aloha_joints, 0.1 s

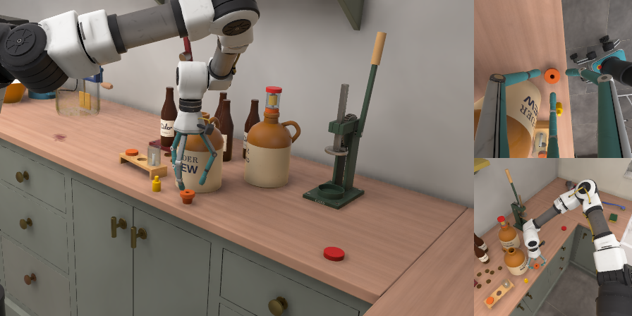R joints -39 118 12 109 -78 55 88, 413 -376 66, 0 0 -100, -50 87 0, 61, tips 0 -37 200, 33 19 200, -32 18 199. Torso joints 463. Camera -819 -858 598, 91 26 -33, 29 -95 7
[-0.689, 2.059, 0.218, 1.904, -1.355, 0.965, 1.543, 0.35, 0.000, -0.037, 0.200, 0.033, 0.019, 0.200, -0.032, 0.018, 0.199, 0.463]

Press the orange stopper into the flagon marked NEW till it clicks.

[-0.732, 2.071, 0.227, 1.892, -1.360, 0.935, 1.548, 0.36, 0.000, -0.037, 0.200, 0.033, 0.019, 0.200, -0.032, 0.018, 0.199, 0.463]
